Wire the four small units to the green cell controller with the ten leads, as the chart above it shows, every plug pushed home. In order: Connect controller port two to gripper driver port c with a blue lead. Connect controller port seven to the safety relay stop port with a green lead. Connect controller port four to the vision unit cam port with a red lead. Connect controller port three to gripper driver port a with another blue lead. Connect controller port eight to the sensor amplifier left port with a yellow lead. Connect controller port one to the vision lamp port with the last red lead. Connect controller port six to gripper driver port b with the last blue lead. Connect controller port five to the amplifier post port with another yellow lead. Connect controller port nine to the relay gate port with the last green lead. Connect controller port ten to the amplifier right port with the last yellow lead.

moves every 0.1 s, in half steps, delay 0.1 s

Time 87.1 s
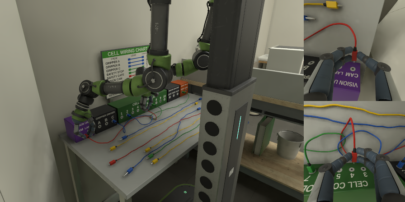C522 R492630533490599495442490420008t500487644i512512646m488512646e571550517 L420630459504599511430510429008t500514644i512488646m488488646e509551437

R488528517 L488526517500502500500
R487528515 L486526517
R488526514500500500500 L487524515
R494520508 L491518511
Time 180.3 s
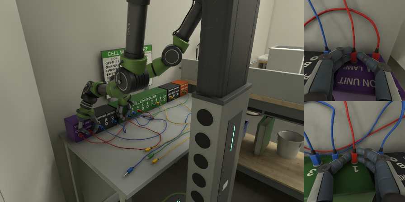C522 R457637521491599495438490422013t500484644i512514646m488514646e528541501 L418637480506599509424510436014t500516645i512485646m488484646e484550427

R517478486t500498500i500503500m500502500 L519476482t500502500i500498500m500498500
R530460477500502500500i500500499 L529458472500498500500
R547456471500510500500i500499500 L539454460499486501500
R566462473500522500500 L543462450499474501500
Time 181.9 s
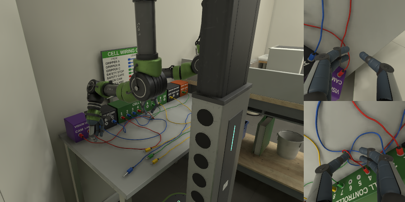C522 R498630526489599502403490477023t500479645i512520647m488520647e567551497 L435630454498600507485507401024t500521645i512480646m488480646e501551411

R590498533501546501500 L531498451496450499500
R590500533501546501500 L529498452497450500500
R590500533503546503500 L529500452497450500500
R588498531503546503500 L528500451497450500500
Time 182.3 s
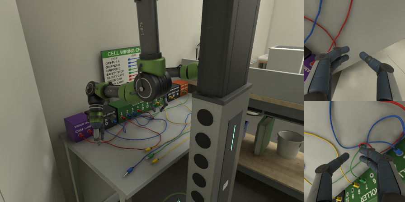C522 R512630531489599505401489502023t500479645i512520647m488520647e576551494 L439630446497600505513505401024t500521645i512480646m488480646e504551409

R590498533501548501500 L528498451497450500500
R588498531501548501500 L531498451499452501500
R590500533500548500500 L531498451499452504500
R587498533501548499500 L531498451500454506500
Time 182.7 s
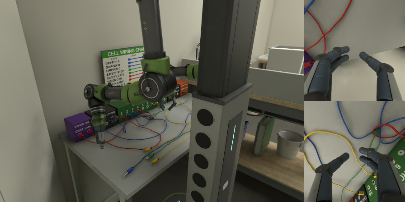C522 R526630537490599508405488528023t500479645i512520647m488520647e582550488 L444630438495600503539504408024t500521645i512480646m488480646e509550407

R590500533501548499500 L531500451501452507500
R587498533501546499500 L528498451503452506500
R586498531501546499500 L529500452503452506500
R580498531501542499500 L526498455501456504500
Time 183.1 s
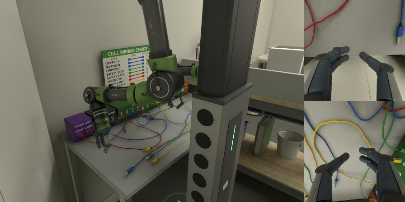C522 R540629542492599511415488552023t500479645i512520647m488520647e583549482 L448629431491600502561507421024t500521645i512480646m488480646e515548406

R567498527501536499500 L523500461500462503500
R553500521501528499500 L519498471500470503500
R534500512501518499500 L510500482499480501500
hold
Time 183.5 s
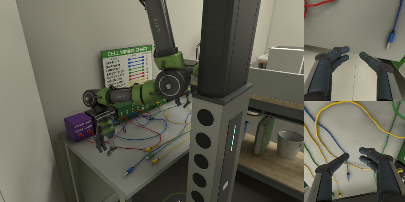C522 R551629547495599512428488568023t500479645i512520647m488520647e581549479 L452629424489599500577509437024t500521645i512480646m488480646e521547406

L501500496500496500500
hold
hold
hold
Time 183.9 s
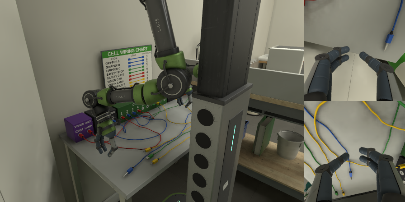C522 R554629548496599513431488571023t500479645i512520647m488520647e580549478 L452629423489599500580509441024t500521645i512480646m488480646e522547407

hold
hold
L499500499
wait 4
B499497500
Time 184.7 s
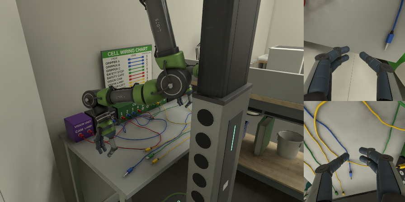C522 R554629548496599513431488571023t500479645i512520647m488520647e580549478 L452629423489599500580509440024t500521645i512480646m488480646e522547407

B497486500
R500500500 L503500500 B495472500
B493458500
B491448499
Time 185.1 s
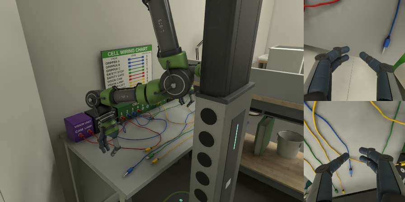C522 R558629551496599513431488571023t500479645i512520647m488520647e585549481 L457630427490599500580508441024t500521645i512480646m488480646e526547410

B489442499
B489443499
B490449500
L494502494 B493460500
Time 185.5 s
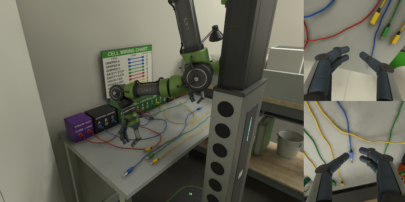C522 R579630566495599513431488571023t500479645i512520647m488520647e603549494 L478629442489599499580509440024t500521645i512480646m488480646e545547423

R493496493 B495473500
hold
hold
hold
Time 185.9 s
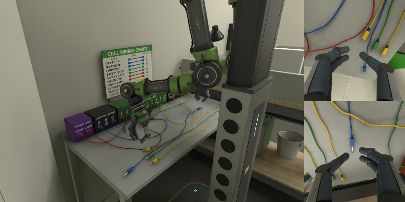C522 R587630571495599513431488571023t500479645i512520647m488520647e613549501 L485629447489599499580509440024t500521645i512480646m488480646e555547431

R497504497 L489504480 B500499500
R501512501499500499500 L487506463499500499500
R503520503 L484508432497498497500
R500524503496500499500 L482512406497498494500
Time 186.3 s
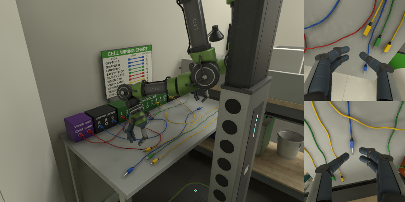C522 R586630571496599513431488571023t500479645i512520647m488520647e613549502 L483630443489599500580508440024t500521645i512480646m488480646e554547431

R494524500 L475514388497498494500
R493522498 L470518379496498493500
R494520497499502499500 L470520382496498493500
R497520497 L471522392496498493500
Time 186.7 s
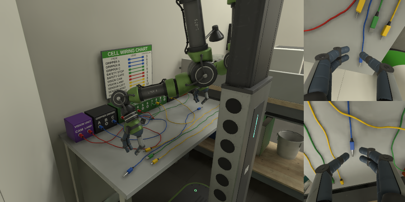C522 R586634571497599511431490571023t500479645i512520647m488520647e612550504 L480633427493600499581505441024t500521645i512480646m488480646e552548440

R499516499 L480524416
R501514499 L485526442
L494520467
hold
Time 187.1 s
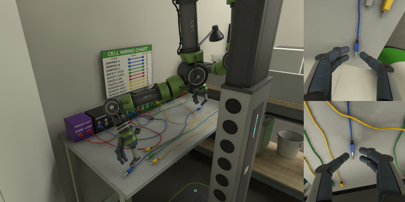C522 R585637571497599511431490572023t500479645i512520647m488520647e612550505 L476637414496600498581502442024t500521645i512480646m488480646e543550443

L500504494497500500500
hold
hold
hold
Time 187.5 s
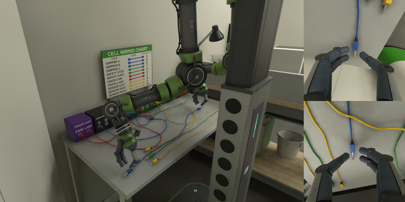C522 R585637571497599511431490572023t500479645i512520647m488520647e612550506 L476638413496600497581502442024t500521645i512480646m488480646e542550443

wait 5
R497506497499500499500 L506504503501500501500
R496512493 L510510507503500503500
R494516491497502497500 L513514510504500504500
R494518491 L513516510506500506500
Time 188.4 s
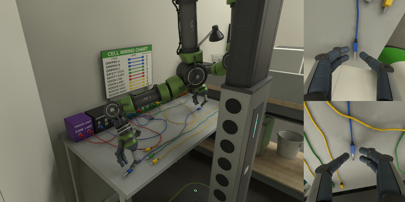C522 R585638570498599510431491572023t500479645i512520647m488520647e611550506 L477639414495600498581503442024t500521645i512480646m488480646e543550443

R494520491 L511516509
R496520493497502500500 L510518507503500506500
R497520494 L507520507
R497520497 L506522506
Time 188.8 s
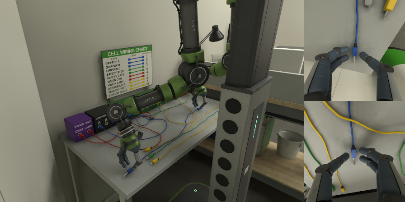C522 R584641569499600509432493573023t500479645i512520647m488520647e611550507 L478641415492600500581506442024t500521645i512480646m488480646e544550444

R499522499 L503522503
R499522499 L503522500
hold
L501508499
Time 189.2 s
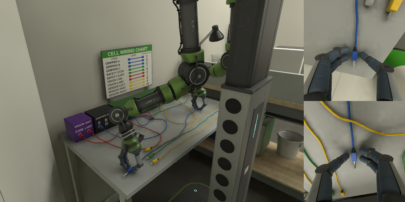C522 R583645569499600509432493573023t500479645i512520647m488520647e610551509 L479645416492600500581507442023t500521645i512480646m488480646e544550444

R501506499 Lt500500501
Rt500503501i500496500m500496500 Lt500498501i500503500m500503500
Ri500495500m500495500 Lt500498501i500504500m500504500
Rt500503501i500495500m500495500 Lt500497501i500504500m500504500
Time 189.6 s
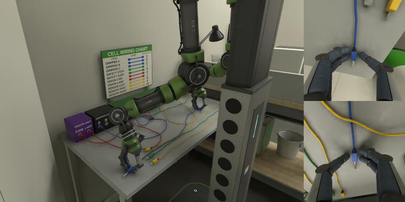C522 R584645569499600508432493573020t500481645i512518647m488518647e610551509 L479645415492600499581506442021t500519645i512481646m488481646e544550443

Rt500504501i500495500m500495500 Li500504500m500504500
Rt500504500i500496500 Lt500496500i500504500m500504500
Rt500502500i500499500m500499500 L497508503t500496500i500504500m500504500
Rt500504499i500496499m500496499
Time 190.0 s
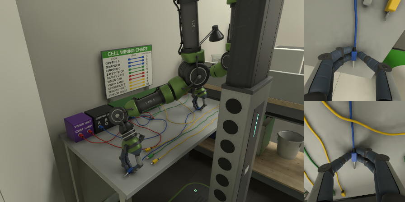C522 R584645568499600508432494573011t500484645i512513647m488513647e610551509 L479645415492600499581506442013t500516645i512486646m488486646e544550443

Rt500507498i500494498m500494498 Lt500499500
Rt500510497i500492497m500492497 Lt500493498i500505498m500505498
Rt500509497 Lt500488495i500509496m500510496
Rt500508497 Lt500487495i500510496m500510496
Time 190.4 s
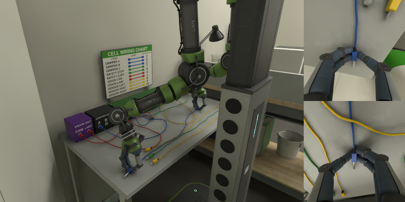C522 R584645569499600508432493573008t500487645i512511646m488511646e610551509 L479645415492600499581506442009t500514644i512488646m488488646e544550443

Rt500507498 Li500510496m500510496
Rt500506498
Ri500494498
Rm500494498
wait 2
R497498500 L499498501
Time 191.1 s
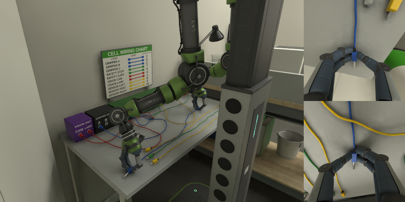C522 R584645569499600508432493573007t500487644i512511646m488511646e610551509 L479645415492600500581506442007t500513643i512489646m488489646e544550443

R496492499 L500492503
R496486499 L501486504
R497482497t500503499i500496499m500496499 L503482503t500494498i500506498m500506498
R499480496 L504480501
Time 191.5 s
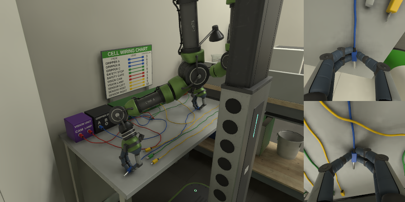C522 R583644569499600509432493573008t500486645i512511646m488511646e610551509 L479644416492600500581507442007t500513644i512489646m488489646e544550444

R499480496 L504480501
R499480496 L504480501t500494498i500506498
R500482497i500497499m500497499 L501482501
R499486499 L501486501m500506498
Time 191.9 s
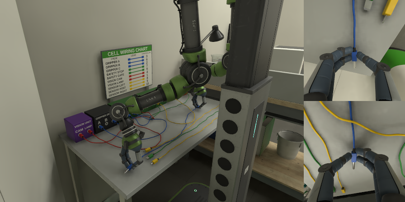C522 R583641568499600509432493573008t500486645i512511647m488511647e611550508 L479641416491600500581507442007t500513644i512488646m488488646e546549444

Lt500495498i500505498
Rt500503499 Lm500505498
hold
hold
R486490503500492500500 L497490514500510500500
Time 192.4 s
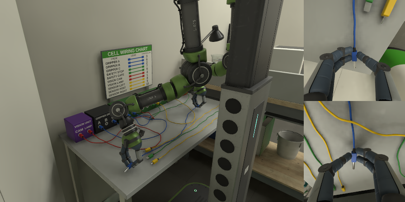C522 R582639568499600509432493573008t500486645i512511647m488511647e612550507 L479640417492600500581507442008t500513644i512489646m488488646e547549444

R469478508500482500500 L491478531501520501500
R445466517501468501500 L479468553503532500500
R425462526503460503500 L466462569503540500500
R406466538503454503500 L446468582503546500500
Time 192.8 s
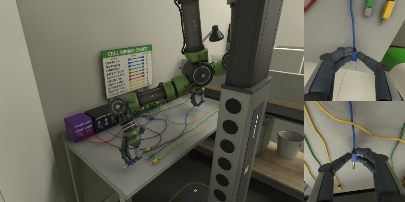C522 R579637569498600509427493568008t500486645i512511647m488511647e611550509 L478637420491600501576507435008t500513644i512489646m488488646e549549443

R393472550503452503500 L426476591501548501500t500494498
R386478555500450503500 L411486597501550501500t500493497i500506497m500506497
R386482552497452500500 L405490600503550500500t500492497i500507497m500507497
R392486535497452500500 L403490602503550500500t500491497i500508497m500508497
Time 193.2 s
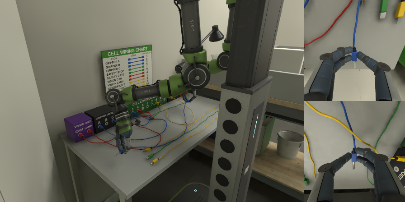C522 R563632576495599509412491547008t500486645i512511647m488511647e606551518 L468633434492600503557507418007t500513644i512489646m488489646e544550438

R401488518499452499500 L403490602503548500500t500491496
R410490498499452501500 L406488599503548500500t500490496
R418492484499452501500 L412488596503550500500i500509497m500509497
R424494470499452501500 L423490591503550500500
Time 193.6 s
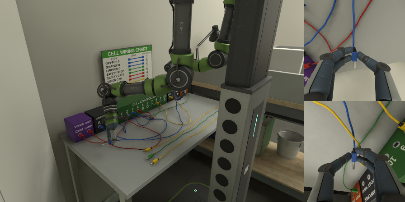C522 R546630581493600506403492522008t500486645i512511647m488511647e596551527 L452632450493600506533508406007t500513644i512489646m488489646e530551439

R430496459499452501500 L436492587503550500500t500495498i500506498m500506498
R433498451500452503500 L450492581503550500500i500505498
R436498448500452503500 L463492574501548501500t500495499m500505498
R437500444500452503500 L480494569501548501500
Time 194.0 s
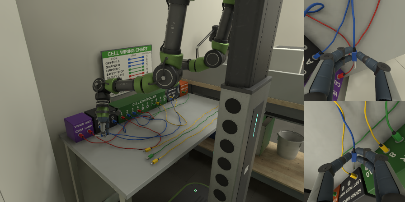C522 R534630575492600504400492496008t500486645i512511647m488511647e591550528 L441630465496600508506508401007t500513644i512489646m488489646e519551444

R437498444500452503500 L492494564501548501500
R437500444500452503500 L507496557503550500500
R437498444500452503500 L517496553503550500500t500495498i500504498m500504498
R437498444499452501500 L526498550503550500500
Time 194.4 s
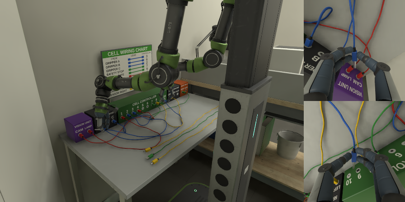C522 R524630566490600501405491470008t500486645i512511647m488511647e589550526 L438630475498600509480509402008t500514645i512489646m488489646e516550446

R436498442499452501500 L530498549501550501500t500496499m500503499
R437500444499452501500 L532498547501548501500i500504499
R440502449500454503500 L533500546503548500500m500504499
R453508460500458503500 L529502544503546500500t500495498
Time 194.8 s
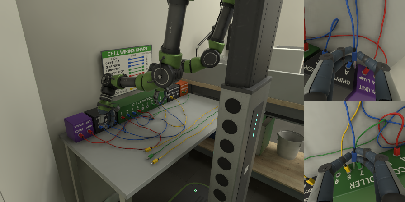C522 R513630558490599498416490446008t500486645i512511647m488511647e584549525 L442630483501599510454509412008t500514645i512489646m488488646e519551446

R462512472500464503500 L526508539503544500500
R476522487500468500500 L516516531501538501500
R484528498500472500500 L508526523501532501500
R490532504500476500500 L500534517501528501500t500496499
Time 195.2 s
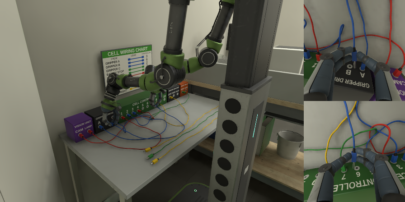C522 R506632552490599496430490430008t500486645i512511647m488511647e580548525 L446631490503599511434510426008t500513645i512488646m488488646e521551445

R494530506500478503500 L496534513503522500500
L496526507501516499500
R500510503
Lm500503499
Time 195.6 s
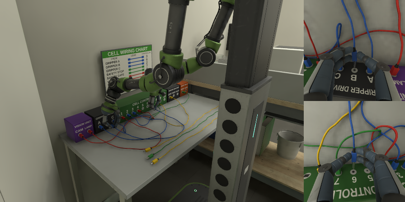C522 R504637553490599494439490421008t500486645i512511647m488511647e578547525 L446636492505599511425511435008t500514645i512488646m488488646e520551446

R503500500500498500500 L503500500501500501500t500496499
L503498500i500503499
Lt500497499
hold
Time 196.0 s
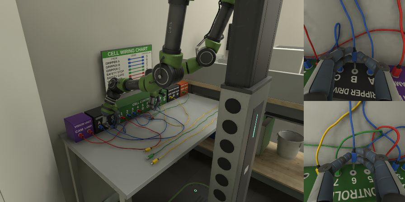C522 R504637553490599494440489420008t500486645i512511647m488511647e578547525 L446637492505599511424511436008t500514645i512488646m488488646e520551446

hold
R497498506501502501500 L497498503499502501500m500502499
R493498510501504501500 L491498508499504501500
R488498514 L487496513
R487498515503504500500 L484496515
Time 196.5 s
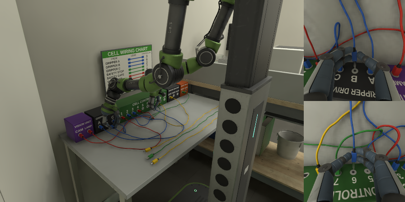C522 R504637554490599495440490421008t500486645i512511647m488511647e577547525 L445637493505599511423511437008t500514645i512488646m488488646e520551446

R486498517 L484496515
R484498518 L484498518
R483498519 L483498519
R478498521t500505498i500496498m500496498 L480498522t500495498i500504499m500504499
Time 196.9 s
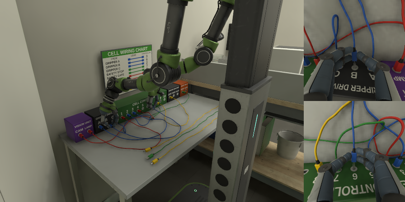C522 R501637556490599496439490422008t500486645i512511647m488511647e574546526 L443637495505599510423510438008t500514645i512488646m488488646e517550449

R478498521t500508497i500493497m500493497 L478498521t500492496i500507497m500506498
R474498525t500511496i500491496m500491496 L476498524t500489495i500509496m500509497
R473498526t500514494i500489495m500489495 L474498525t500488494i500511495m500510496
R473498526t500515493i500487494m500487494 L475498526t500486494i500513495m500513495
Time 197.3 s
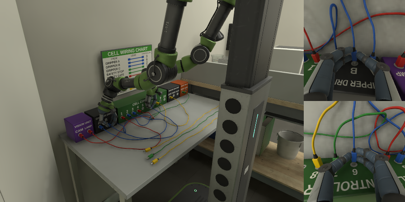C522 R499637559490599496439491422007t500487644i512511646m488511646e569544528 L440637498505599510423510438007t500512644i512488646m488488646e513549452

R474498525500500503500t500515493i500485494m500486494 L477496525t500485493i500515494m500514494
Lm500515494
Rt500515493
Rt500516493
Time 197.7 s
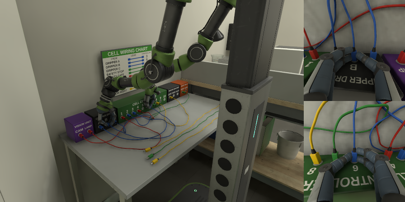C522 R497637561491599495439490421006t500488644i512512646m488511646e565542530 L438637500505599510423510438006t500512644i512488646m488488646e510548455

hold
hold
R494500506501500501500t500508497i500492497m500493497 L497498506t500493497i500508497m500507497
R500500500500500500500t500499500i500499500m500499500 L501498499500500500500t500501500i500501500m500501500
R501500499t500498500i500501500m500501500 Lt500501500i500499500m500499500
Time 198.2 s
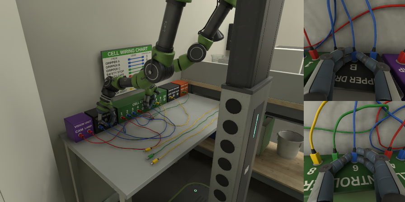C522 R497637561490599495439490421007t500488644i512512647m488511646e565542530 L438637500505599510422510438006t500512644i512488646m488488646e510548455

Rt500497500i500502500m500502500 L501500499t500502500i500497500m500497500
Rt500497500i500503500m500504500 Lt500503500i500496500m500496500
R504496496t500495500i500505499m500506499 L506494497t500505501i500495500m500494500
R516478485t500496501i500506499m500507500 L517476486t500506501i500495500
